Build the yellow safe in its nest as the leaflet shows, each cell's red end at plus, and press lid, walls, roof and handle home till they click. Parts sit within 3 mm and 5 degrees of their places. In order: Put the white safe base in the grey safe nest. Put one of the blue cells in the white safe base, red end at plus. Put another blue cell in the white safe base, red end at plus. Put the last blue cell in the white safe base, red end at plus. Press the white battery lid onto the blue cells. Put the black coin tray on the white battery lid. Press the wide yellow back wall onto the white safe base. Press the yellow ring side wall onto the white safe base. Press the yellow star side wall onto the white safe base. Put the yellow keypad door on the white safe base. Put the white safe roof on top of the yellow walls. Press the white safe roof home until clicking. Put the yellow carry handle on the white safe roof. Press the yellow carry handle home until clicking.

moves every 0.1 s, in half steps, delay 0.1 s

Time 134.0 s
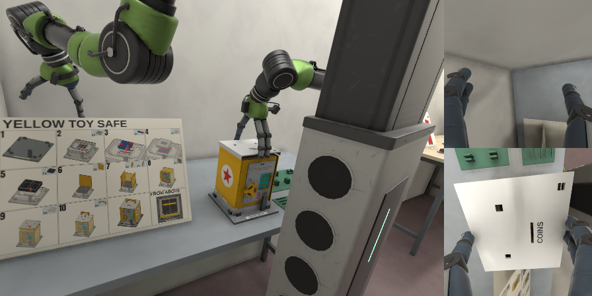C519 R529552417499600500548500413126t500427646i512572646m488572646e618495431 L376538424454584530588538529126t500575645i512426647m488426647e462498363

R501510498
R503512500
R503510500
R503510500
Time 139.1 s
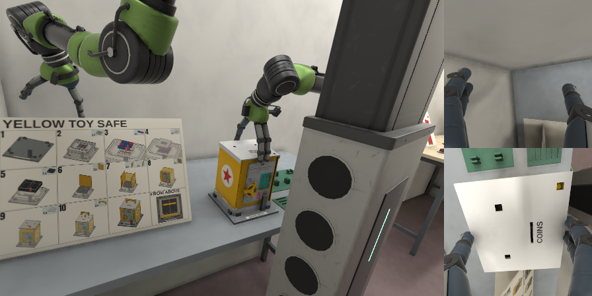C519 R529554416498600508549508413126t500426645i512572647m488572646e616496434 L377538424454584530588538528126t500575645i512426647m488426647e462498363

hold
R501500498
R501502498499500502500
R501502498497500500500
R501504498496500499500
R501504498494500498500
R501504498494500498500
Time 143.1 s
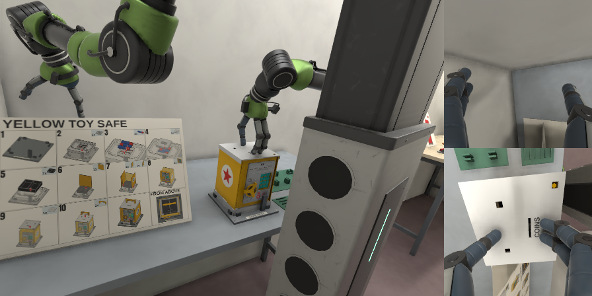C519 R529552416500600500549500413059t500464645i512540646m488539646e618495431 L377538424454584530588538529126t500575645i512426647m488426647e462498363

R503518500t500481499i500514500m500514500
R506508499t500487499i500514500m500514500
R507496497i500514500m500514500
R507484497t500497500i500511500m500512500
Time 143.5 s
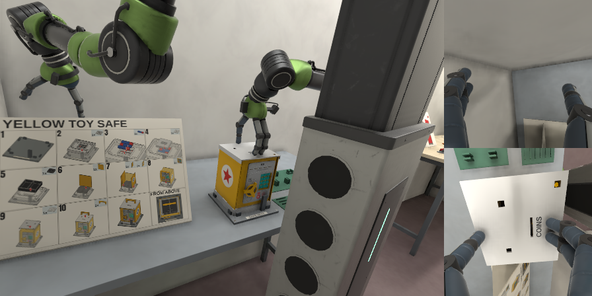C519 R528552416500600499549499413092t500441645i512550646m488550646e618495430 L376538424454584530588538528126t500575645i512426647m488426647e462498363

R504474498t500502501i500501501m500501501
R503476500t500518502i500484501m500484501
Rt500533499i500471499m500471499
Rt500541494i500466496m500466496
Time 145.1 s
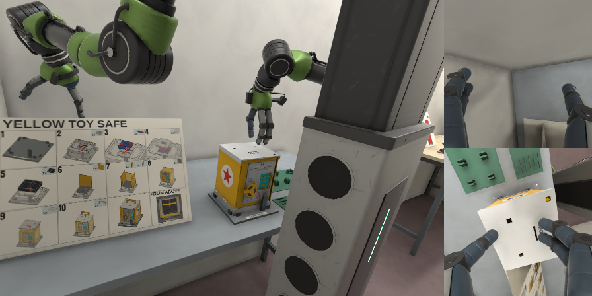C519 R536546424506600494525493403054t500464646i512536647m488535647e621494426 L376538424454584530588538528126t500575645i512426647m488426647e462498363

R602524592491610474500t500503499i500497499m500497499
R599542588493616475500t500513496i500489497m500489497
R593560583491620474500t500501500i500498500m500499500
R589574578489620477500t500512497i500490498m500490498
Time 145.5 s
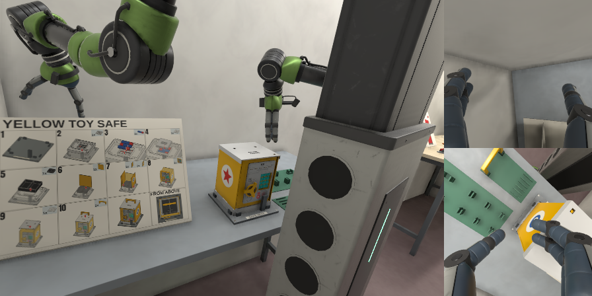C519 R553550439512597481462487409033t500476644i512525645m488525645e620494403 L377538424454584530588538529126t500575645i512426647m488426647e462498363

R585582570485618480500t500497502i500502501m500502501
R584584562482616484500t500508498i500493499m500493499
R582584554480618491500t500495502i500503501m500503501
R580580542481620499500i500502501m500502501
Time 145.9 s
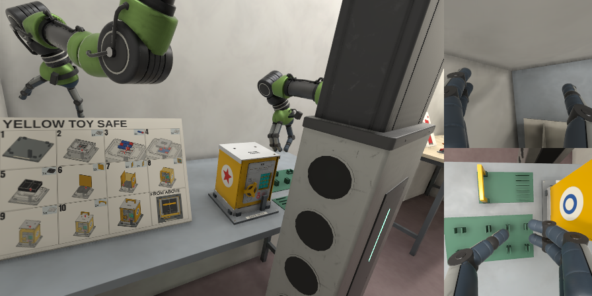C519 R566563450504594465412487455025t500480644i512521646m488521645e600499391 L376538424454584530588538529126t500575645i512426647m488426647e462498363

R580572530485622507500
R574560516493622510500
R568550501500624510500
R560540488505624503500
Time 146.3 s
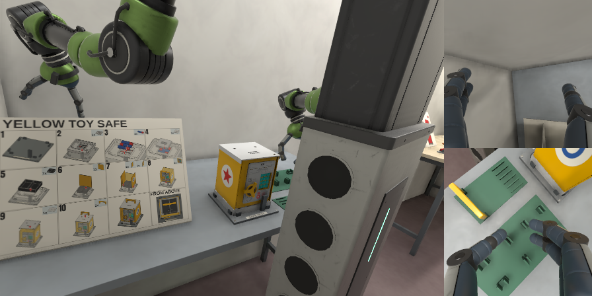C519 R578575455474590465405481524032t500475645i512524647m488524646e582502395 L376538424454584530588538528126t500575645i512426647m488426647e462498363

R552532478507624497500
R546522469508624489500
R539516462506624482500
R533508457502622477500
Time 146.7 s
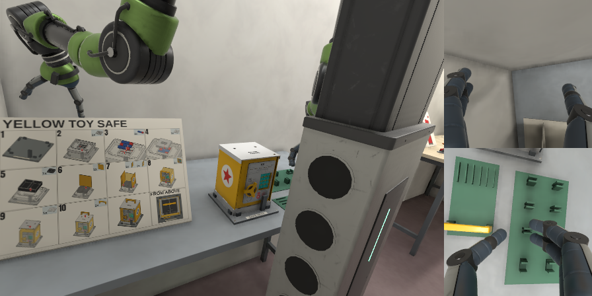C519 R586580453459591494444480581032t500475645i512524647m488524647e572501393 L377538424454584530588538529126t500575645i512426647m488426647e462498363

R529504452496622475500
R526500450491622474500
R524498449489622475500
R523496447485622477500
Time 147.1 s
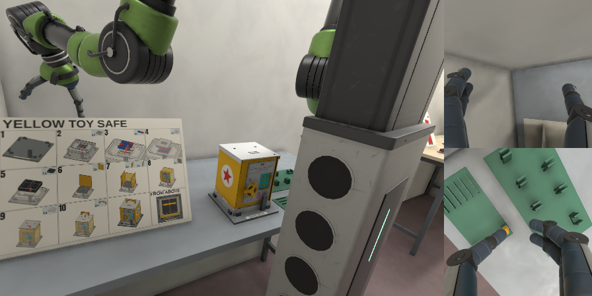C519 R591581446477596516508485599032t500475645i512524647m488524647e560498387 L376538424454584530588538529126t500575645i512426647m488426647e462498363

R520496448481620479500
R520502448476618483500
R518510454476608485500
R514526463480582491500
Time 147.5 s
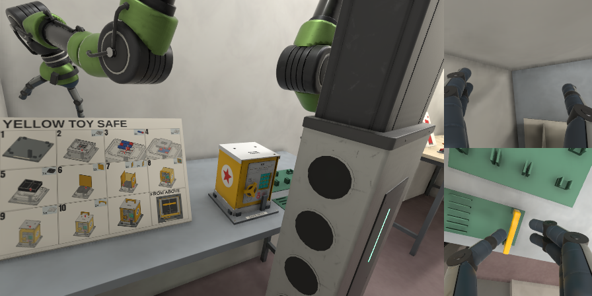C519 R595581437501599513568490572032t500475645i512524647m488524647e549494386 L376538424454584530588538529126t500575645i512426647m488426647e462498363

R509536477486552495500
R506530487492526497500
hold
hold
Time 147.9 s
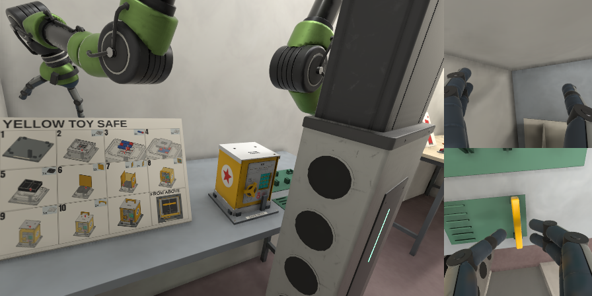C519 R596586433507600504587492548032t500475645i512524647m488524647e546494390 L376538424454584530588538529126t500575645i512426647m488426647e462498363

hold
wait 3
R502502501
hold
hold
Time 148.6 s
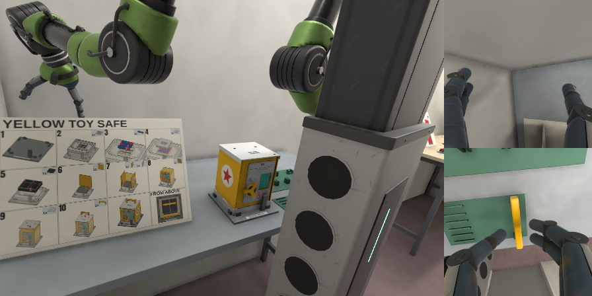C519 R596586433507600504587492548032t500475645i512524647m488524647e546494390 L376538424454584530588538529126t500575645i512426647m488426647e462498363

hold
R501522498t500505500i500495500m500495500
R503540500
R503538500i500495500m500495500
R503522500t500505500i500495500m500495500
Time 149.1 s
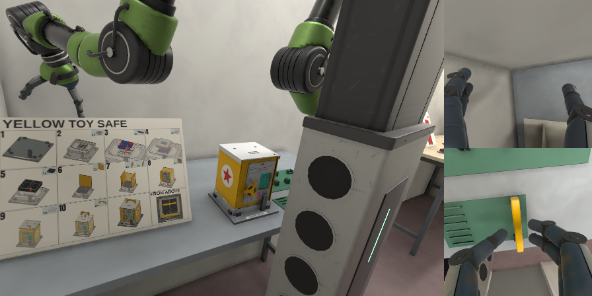C519 R596589433507600504587492548026t500478645i512521647m488521647e547495390 L376538424454584530588538529126t500575645i512426647m488426647e462498363

Rt500505500i500495500m500495500
Ri500495500m500495500
Rt500505500i500495500m500495500
Rt500505500i500495500m500495500
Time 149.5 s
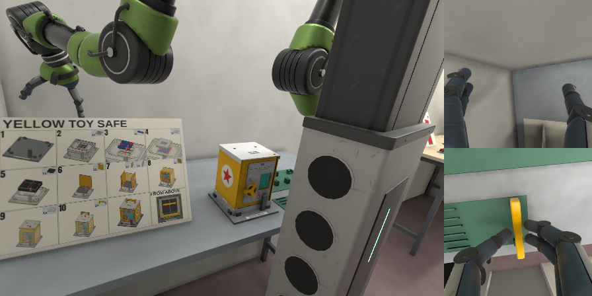C519 R596591433507600504587492548015t500484645i512515647m488515647e548495391 L376538424454584530588538529126t500575645i512426647m488426647e462498363

Ri500495500m500495500
Rt500500501i500495500m500495500
Rt500505498i500496498m500496498
Rt500511495i500493497m500493497
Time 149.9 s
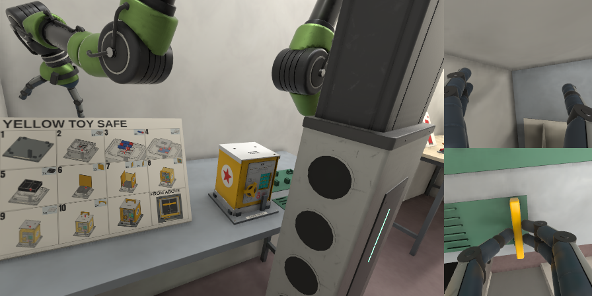C519 R596591433507600504587492548009t500486646i512512647m488512647e548495391 L376538424454584530588538529126t500575645i512426647m488426647e462498363

Rt500516492i500490495m500490495
hold
R502488501502496501500i500488495m500489495
R500466503503490502500m500488495
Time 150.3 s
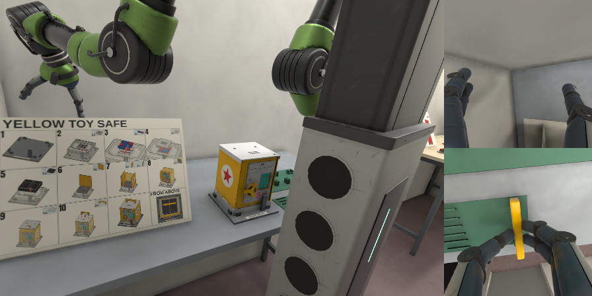C519 R596591433507600504587492548007t500488644i512512647m488512646e548495391 L376538424454584530588538529126t500575645i512426647m488426647e462498363

R496450512508468506500
R490450525516438512500
R482458539523408516500
R479470547528390520500
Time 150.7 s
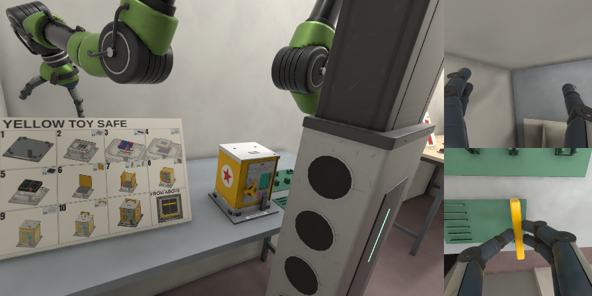C519 R595585435503600509579492561007t500488644i512512647m488512646e548494389 L376538424454584530588538529126t500575645i512426647m488426647e462498363

R479476551528382522500
R476482551527378524500
R474482550523378526500
R472482549520376527500
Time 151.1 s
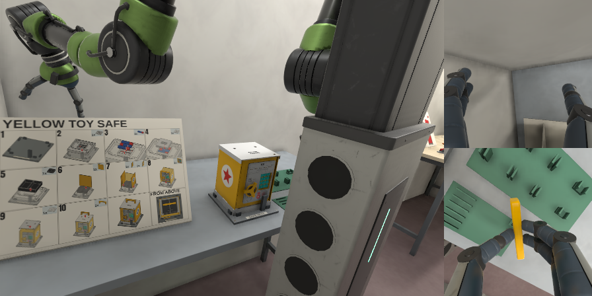C519 R591580444482596520527486595007t500488644i512512647m488512646e555496386 L376538424454584530588538529126t500575645i512426647m488426647e462498363

R471480548516376526500
R468478546513376526500
R464474543510376524500
R461468538505374521500
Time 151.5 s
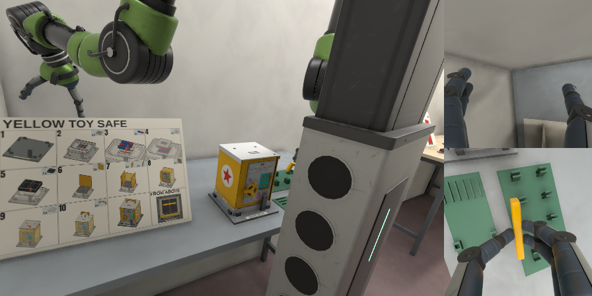C519 R584577452455589503454474585007t500488644i512512647m488512646e569500390 L376538424454584530588538529126t500575645i512426647m488426647e462498363

R455462532504374515500
R448454525501374508500
R441446514504374501500
R433436504509374494500
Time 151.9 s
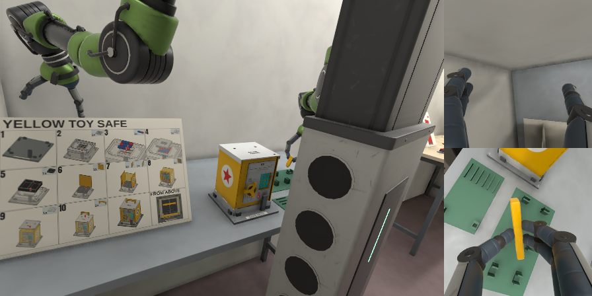C519 R576570457458586471411467533007t500488644i512512647m488512646e579502395 L377538424454584530588538528126t500575645i512426647m488426647e462498363

R427424489516378492500
R421414473523382489500
R418408456529388494500
R416406445533394502500
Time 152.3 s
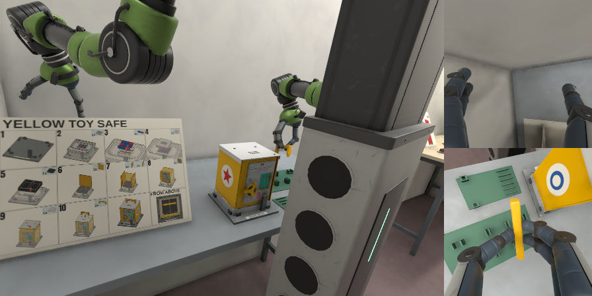C519 R564558455490591459411474463007t500488644i512512647m488512646e593500393 L376538424454584530588538529126t500575645i512426647m488426647e462498363

R418410436532398510500
R413418426527396517500
R408428415521390522500
R402444406516384526500
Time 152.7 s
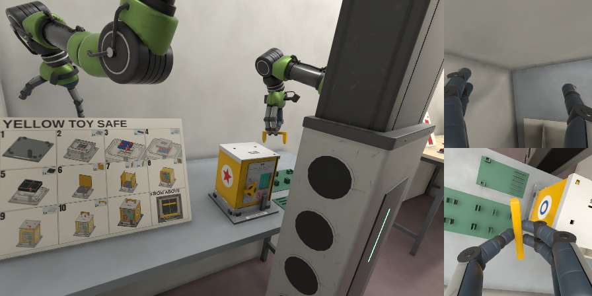C519 R552545447506596474443482420007t500488644i512512647m488512646e608498396 L376538424454584530588538529126t500575645i512426647m488426647e462498363

R401462400511380525500
R404484397513382524500
R409502396513388519500t500513495
R431524417511414515500
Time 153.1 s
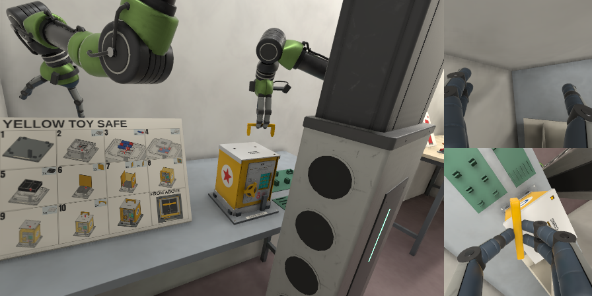C519 R536537431507599489509488401007t500488644i512512647m488512646e618496414 L377538424454584530588538529126t500575645i512426647m488426647e462498363

R456540444506444512500
R481538472503474507500
hold
hold
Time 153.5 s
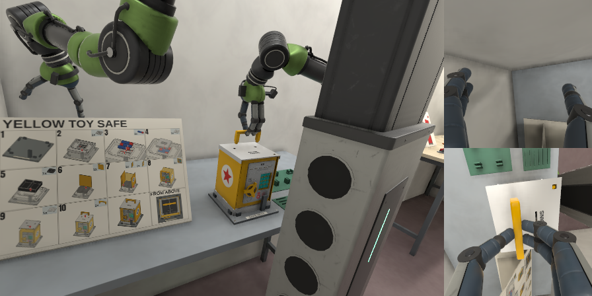C519 R527542421504600497548495412007t500488645i512512647m488512646e617496425 L376538424454584530588538529126t500575645i512426647m488426647e462498363

hold
hold
R500500500499500502500
R500504500496500499500
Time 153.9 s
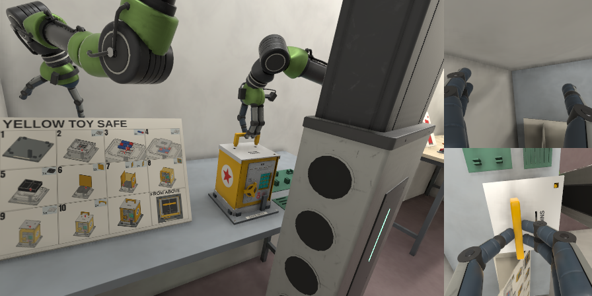C519 R527543420503600496549496413007t500488645i512512647m488512646e617496425 L377538424454584530588538529126t500575645i512426647m488426647e462498363

R499506502494500498500
R499510502493500495500
R500510500
R501512498
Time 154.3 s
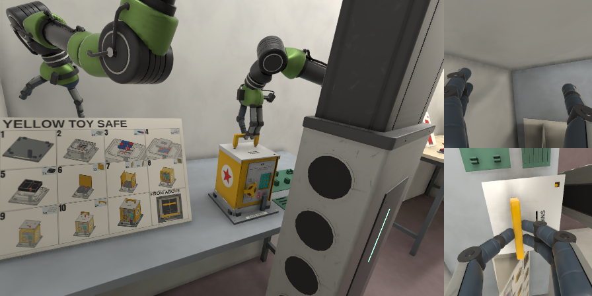C519 R526545421505600493549492413007t500488645i512512647m488512646e617497423 L376538424454584530588538529126t500575645i512426647m488426647e462498363

R503512500
R503512500
R503512500
R501508498
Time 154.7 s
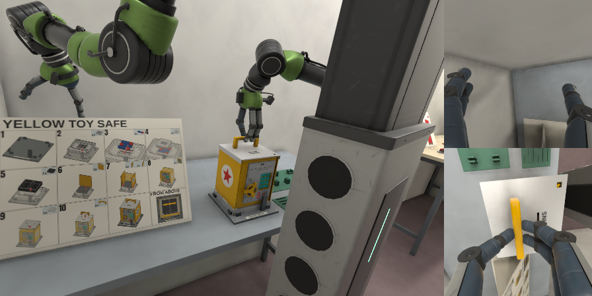C519 R526546421505600493549491413007t500488645i512512646m488512646e617497423 L376538424454584530588538529126t500575645i512426647m488426647e462498363

R501498498
hold
hold
hold
hold
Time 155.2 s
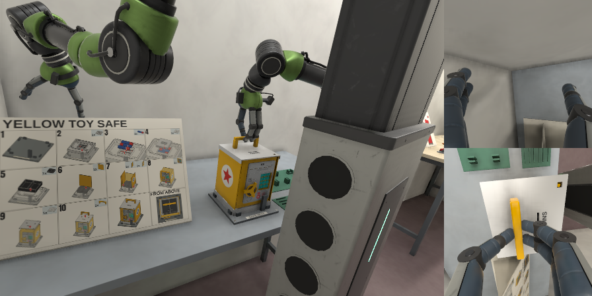C519 R526546421505600493549491413007t500488645i512512646m488512646e617497423 L376538424454584530588538529126t500575645i512426647m488426647e462498363

hold
R501502498t500509497i500492497m500492497
Rt500502499i500498499m500498499
R501500498t500499500i500501500m500501500
R501496498t500498500i500502500m500502500
R501478498t500497500i500503500m500503500
R501462498t500495500i500506500m500506500
R503464500t500490500i500509500m500509500
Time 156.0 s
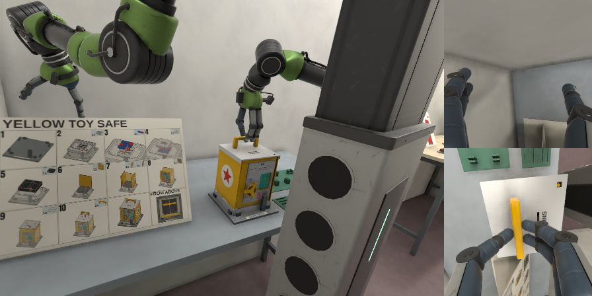C519 R526546421505600493549491413012t500485645i512514647m488514646e617497423 L376538424454584530588538529126t500575645i512426647m488426647e462498363

Rt500492500
hold
R504498498
hold
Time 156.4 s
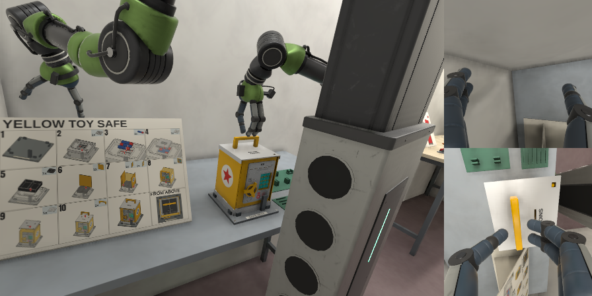C519 R526541421505600493549492413028t500476645i512522647m488522647e616497422 L376538424454584530588538529126t500575645i512426647m488426647e462498363

hold
R493500517508500506500
R485500531515500510500
R485502531515500510500
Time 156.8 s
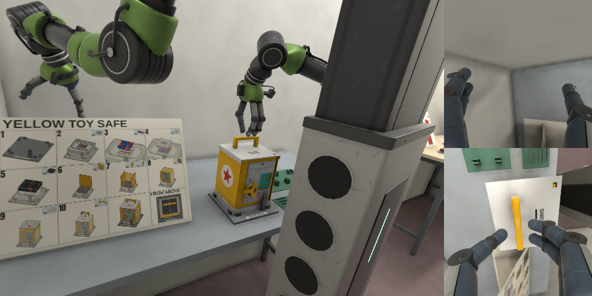C519 R525541423502600496549495413030t500476645i512523647m488523647e617497422 L376538424454584530588538529126t500575645i512426647m488426647e462498363

R490504517
R497506505
R500508500
R503512500
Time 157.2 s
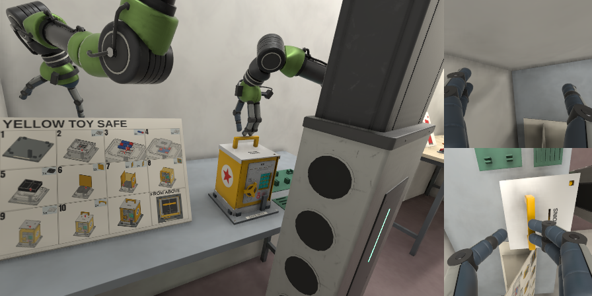C519 R523542425500600500549500413030t500476645i512523647m488523647e617497422 L376538424454584530588538529126t500575645i512426647m488426647e462498363

R503516500
R503520500
R503522500
hold
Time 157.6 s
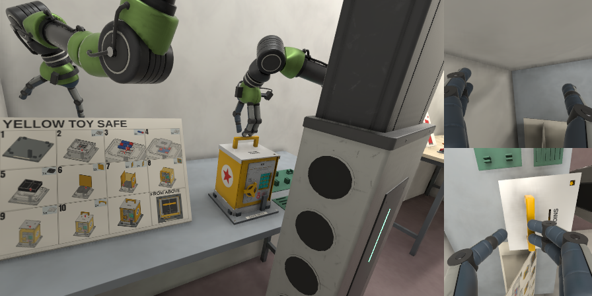C519 R524543425500600500549500413028t500476645i512522645m488522645e617496422 L377538424454584530588538529126t500575645i512426647m488426647e462498363

R502516501i500502502m500502502
R502506501i500503502m500503502
R502494501i500503503m500503503
R502484501i500504503m500504503
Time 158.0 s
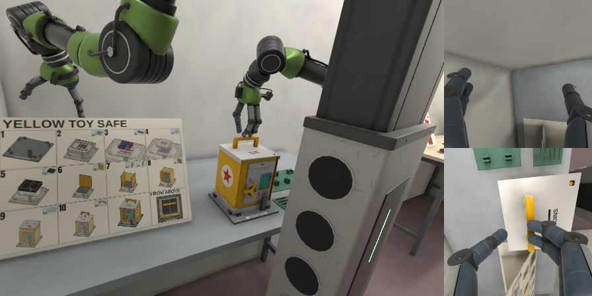C519 R524543425500600499549499413029t500476645i512522646m488522646e617497422 L377538424454584530588538529126t500575645i512426647m488426647e462498363

R503476500
R504476498i500501500m500501500
Ri500499499m500499499
Ri500498499m500498499
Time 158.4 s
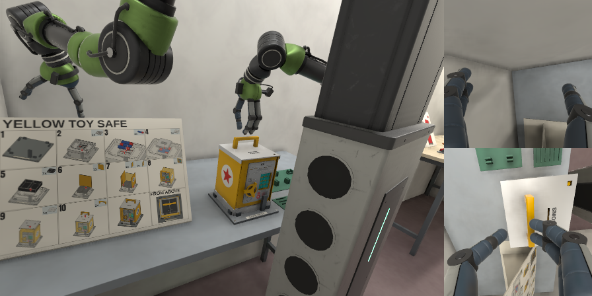C519 R524540426500600500549500413032t500476645i512525648m488525648e617497422 L376538424454584530588538528126t500575645i512426647m488426647e462498363

hold
R500500500
hold
hold
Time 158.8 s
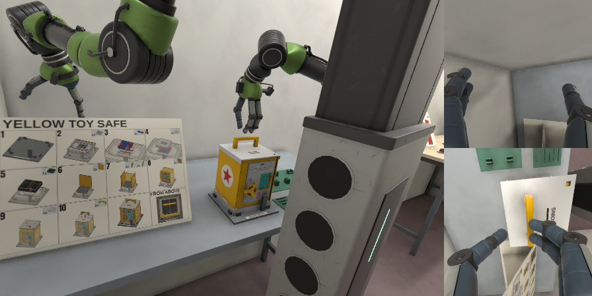C519 R524539425500600500549500413030t500476645i512523647m488523647e617497422 L376538424454584530588538529126t500575645i512426647m488426647e462498363

R510474507505502493500t500496501i500504500m500504500
R520448517508504486500t500487501i500512500m500512500
R536418535512508472500t500480500i500519499m500519499
R548406549517510463500i500516500
